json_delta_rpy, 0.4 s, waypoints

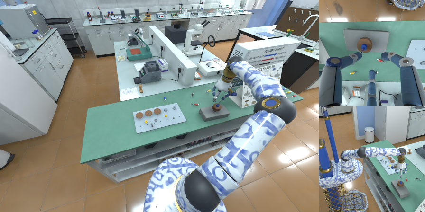R 550 -306 189, 5 -3 -100, 33 94 -1, 52, tips 0 -35 146, 29 17 147, -29 17 147. Base. Camera 19 143 732, 67 -7 -74, -10 -99 0

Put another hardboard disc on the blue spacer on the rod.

{"arm": {"position": {"x": 21.4, "y": 142.7, "z": -23.2}, "rotation": {"roll": 0.7, "pitch": 1.1, "yaw": 1.7}, "grip": 0.48, "thumb": {"thumb_x": 0.0, "thumb_y": -6.1, "thumb_z": 0.2}, "index": {"index_x": 7.1, "index_y": 4.2, "index_z": 0.2}, "middle": {"middle_x": -6.7, "middle_y": 3.7, "middle_z": 0.2}}, "base": {"forward": 0.0, "left": 0.2, "turn_left": 0.0}}
